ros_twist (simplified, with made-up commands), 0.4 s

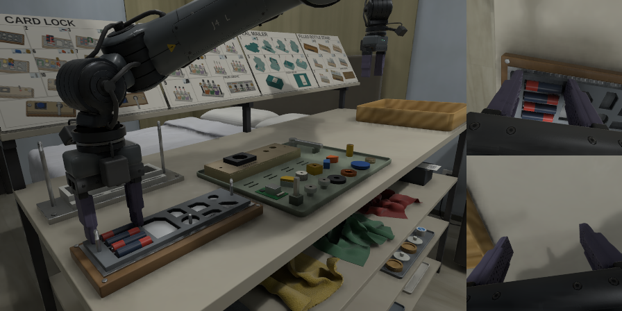R 428 -346 221, 0 0 -100, 0 100 0, 94. L 389 632 40, 0 0 -100, -1 -100 0, 59. Base. Camera -42 778 271, 70 -65 -29, -69 -73 -3

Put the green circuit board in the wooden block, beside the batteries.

right_twist: {linear: {x: 0.000, y: 0.000, z: 0.000}, angular: {x: 0.00, y: 0.00, z: 0.00}}
right_gripper: {position: 0.094}
left_twist: {linear: {x: -0.004, y: -0.007, z: 0.038}, angular: {x: 0.00, y: 0.00, z: -0.02}}
left_gripper: {position: 0.055}
cmd_vel: {linear: {x: 0.000, y: 0.000}, angular: {z: 0.000}}
